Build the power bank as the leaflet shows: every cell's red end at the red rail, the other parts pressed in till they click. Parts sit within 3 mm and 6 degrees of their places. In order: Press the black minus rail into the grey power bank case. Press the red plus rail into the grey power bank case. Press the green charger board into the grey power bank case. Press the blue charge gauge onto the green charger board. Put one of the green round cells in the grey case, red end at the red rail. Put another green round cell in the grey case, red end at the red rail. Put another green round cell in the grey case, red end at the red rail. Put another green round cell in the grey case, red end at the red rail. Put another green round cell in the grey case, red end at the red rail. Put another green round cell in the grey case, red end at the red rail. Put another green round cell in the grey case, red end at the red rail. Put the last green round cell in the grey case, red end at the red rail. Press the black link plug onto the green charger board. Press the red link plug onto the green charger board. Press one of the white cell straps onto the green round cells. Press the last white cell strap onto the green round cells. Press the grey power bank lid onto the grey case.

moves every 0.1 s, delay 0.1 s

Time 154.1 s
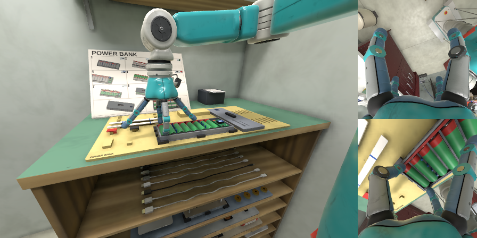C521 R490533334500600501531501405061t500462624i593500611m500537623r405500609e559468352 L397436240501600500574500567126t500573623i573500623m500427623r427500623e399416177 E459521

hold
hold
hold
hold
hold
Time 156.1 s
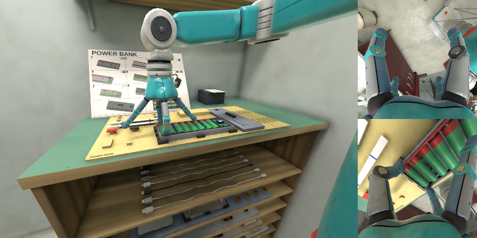C521 R490533334500600501531501405061t500462624i593500611m500537623r405500609e559468352 L397436240501600500574500567126t500573623i573500623m500427623r427500623e399416177 E459521

hold
hold
hold
hold
hold
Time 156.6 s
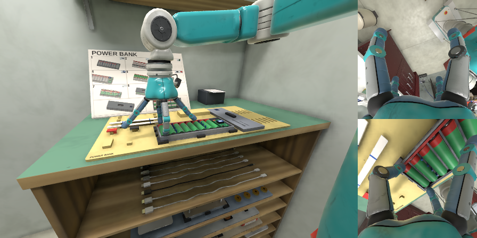C521 R490533334500600501531501405061t500462624i593500611m500537623r405500609e559468352 L397436240501600500574500567126t500573623i573500623m500427623r427500623e399416177 E459521

hold
hold
hold
hold
hold
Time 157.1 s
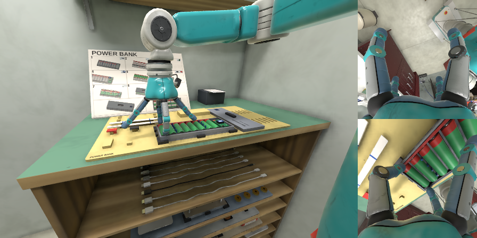C521 R490533334500600501531501405061t500462624i593500611m500537623r405500609e559468352 L397436240501600500574500567126t500573623i573500623m500427623r427500623e399416177 E459521

hold
hold
hold
hold
hold
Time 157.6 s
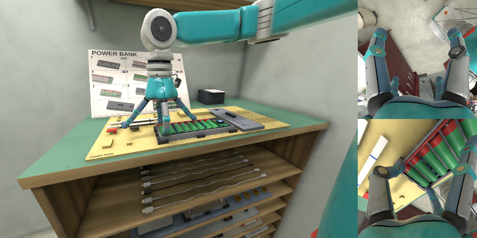C521 R490533334500600501531501405061t500462624i593500611m500537623r405500609e559468352 L397436240501600500574500567126t500573623i573500623m500427623r427500623e399416177 E459521

hold
hold
hold
hold
hold
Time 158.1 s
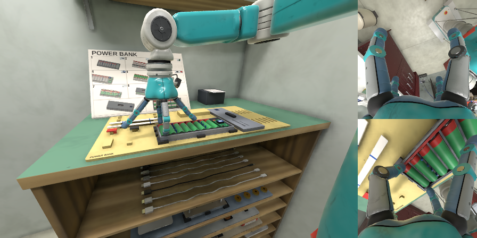C521 R490533334500600501531501405061t500462624i593500611m500537623r405500609e559468352 L397436240501600500574500567126t500573623i573500623m500427623r427500623e399416177 E459521

hold
hold
hold
hold
hold
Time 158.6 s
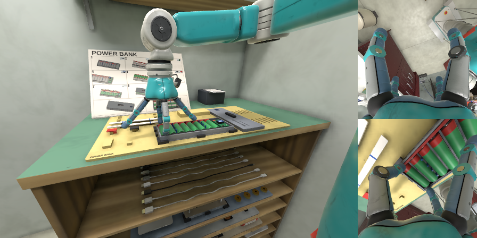C521 R490533334500600501531501405061t500462624i593500611m500537623r405500609e559468352 L397436240501600500574500567126t500573623i573500623m500427623r427500623e399416177 E459521

hold
hold
hold
hold
hold
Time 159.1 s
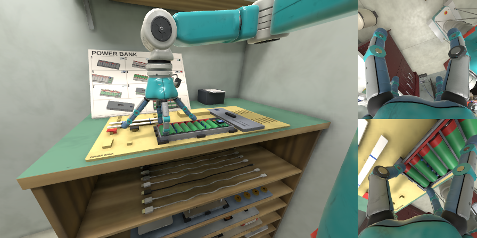C521 R490533334500600501531501405061t500462624i593500611m500537623r405500609e559468352 L397436240501600500574500567126t500573623i573500623m500427623r427500623e399416177 E459521

hold
hold
hold
hold
hold
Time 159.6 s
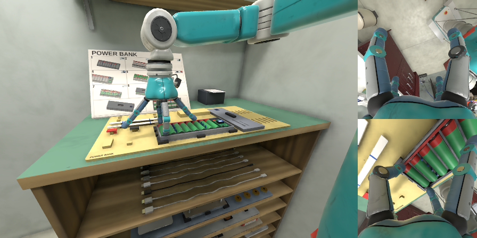C521 R490533334500600501531501405061t500462624i593500611m500537623r405500609e559468352 L397436240501600500574500567126t500573623i573500623m500427623r427500623e399416177 E459521

hold
hold
hold
hold
hold
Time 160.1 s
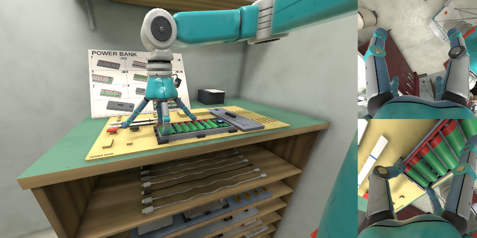C521 R490533334500600501531501405061t500462624i593500611m500537623r405500609e559468352 L397436240501600500574500567126t500573623i573500623m500427623r427500623e399416177 E459521

hold
hold
hold
hold
hold
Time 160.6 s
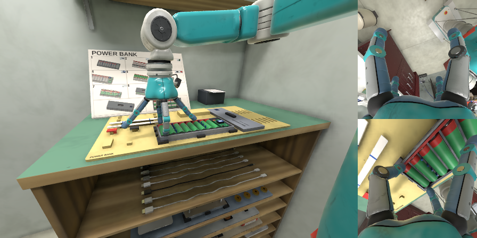C521 R490533334500600501531501405061t500462624i593500611m500537623r405500609e559468352 L397436240501600500574500567126t500573623i573500623m500427623r427500623e399416177 E459521

hold
hold
hold
hold
hold
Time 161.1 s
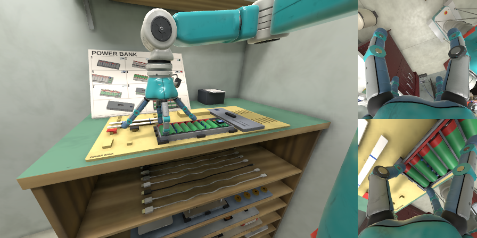C521 R490533334500600501531501405061t500462624i593500611m500537623r405500609e559468352 L397436240501600500574500567126t500573623i573500623m500427623r427500623e399416177 E459521

hold
hold
hold
hold
R496491501
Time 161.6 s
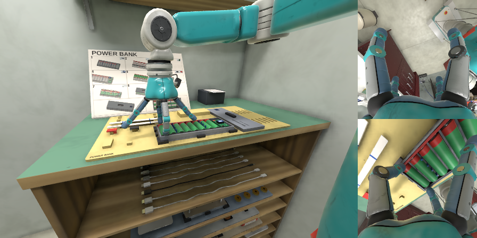C521 R490533334500600501531501405061t500462624i593500611m500537623r405500609e559468352 L397436240501600500574500567126t500573623i573500623m500427623r427500623e399416177 E459521

R489485503t500505499m500496500
R472487507t500513499m500488500
R457493512
R454498513500499501500t500512500m500488500
R461500511t500508500m500491500
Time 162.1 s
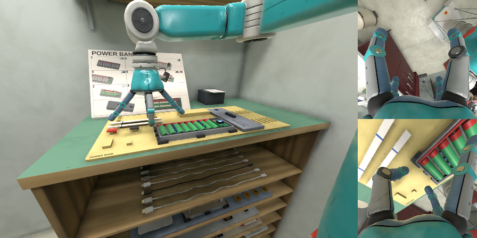C520 R478528337500600501531501405043t500472623i593500611m500529623r405500609e549468352 L397436240501600500574500567126t500573623i573500623m500427623r427500623e399416177 E459521

R478500506t500503499i502500498m500495498
Rt500502500i503500497m500497500
Rt500501500m500498500
Rt500505499i502500498m500494498r501500500
Rt500501500i503500497m500499500r499500499
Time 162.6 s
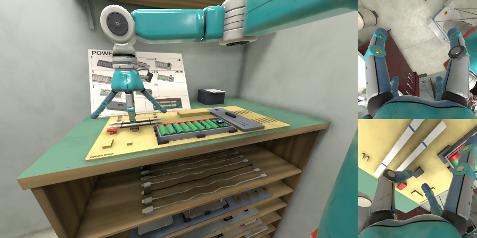C521 R467529340499600501532501405028t500479623i593500611m500521623r405500609e539470350 L397436240501600500574500567126t500573623i573500623m500427623r427500623e399416177 E459521

Rt500502499i503500498m500496499r499500499
Rt500500501i504500497m500500502
Rt500502500i503500497m500498500
Rt500505498i499500501m500493497r501500500
Rt500501500i501500499m500498499r498500498
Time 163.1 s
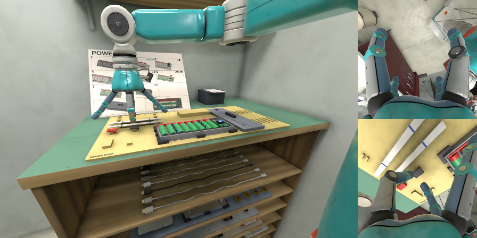C521 R467529340499600501532501405022t500482623i595500610m500517623r406500610e539470350 L397436240501600500574500567126t500573623i573500623m500427623r427500623e399416177 E459521

Rt500499501i503500497m500502501r497500497
Ri503500497r498500498
Ri503500497r498500498
Ri502500498
Rr498500498
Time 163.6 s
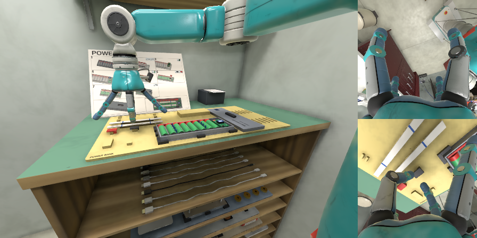C521 R467529340499600501532501405021t500483623i594500611m500517623r409500613e539470350 L397436240501600500574500567126t500573623i573500623m500427623r427500623e399416177 E459521

R500499500r498500498
R500502499500501499500e497497499
R500507499e496500499
R500508499500501500500i502500498r496500497
R501510499
R500507499
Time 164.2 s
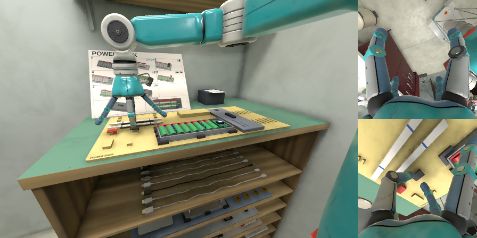C521 R467535337500600501528501404021t500483623i593500611m500518623r409500613e539473345 L395438238501600500575500566126t500573623i573500623m500427623r427500623e396419174 E459521

R500504499i502500498r497500497
R501502499r497500497
Rr497500497
Ri502500498r498500498
Rt500503500i504500496m500497500r497500497
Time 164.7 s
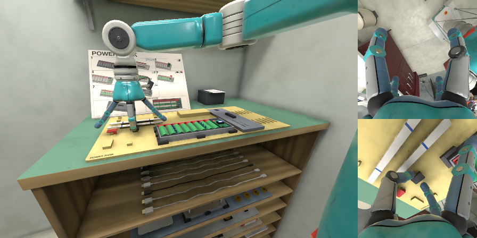C521 R467537336500600500528501404021t500483623i592500612m500518623r407500611e539474345 L395438238501600500576500566126t500573623i573500623m500427623r427500623e396419174 E459521

Rt500505500m500496500
Rm500496500
Rt500505500m500495500
Rt500505500m500495500
Rt500505500m500495500
R500499500t500505500m500495500
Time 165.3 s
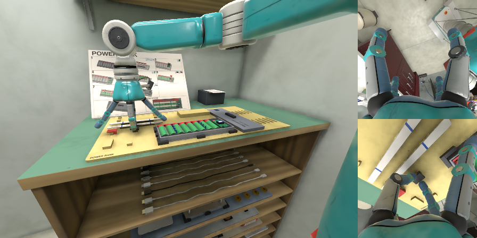C521 R467537336500600501528501404010t500489623i592500612m500512623r408500612e539474345 L395438238501600500576500566126t500573623i573500623m500427623r427500623e396419174 E459521

Rt500505500m500500499
Rt500505500m500500499
Rt500503498i504500497m500493497
Rt500505496i501500499m500489495r499500499
Ri498500502r502500501
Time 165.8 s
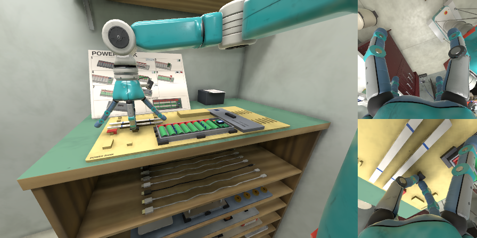C521 R467537337499600501528501404003t500495624i593500612m500512623r408500612e539474345 L395438238501600500576500566126t500573623i573500623m500427623r427500623e396419174 E459521

Ri495500504r503500502
Ri495500504r503500502
Ri495500504
R501499499
R503492500
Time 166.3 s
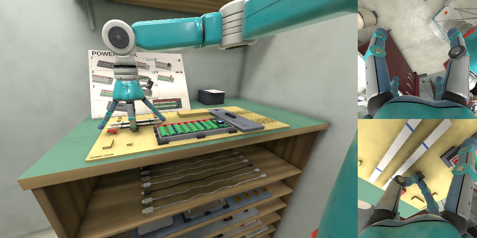C521 R467537337499600501528501404003t500493623i589500615m500510623r415500618e539474345 L395438238501600500576500566126t500573623i573500623m500427623r427500623e396419174 E459521

R505484500r497500498
R515481500
R525483499
R535489499
R541495499
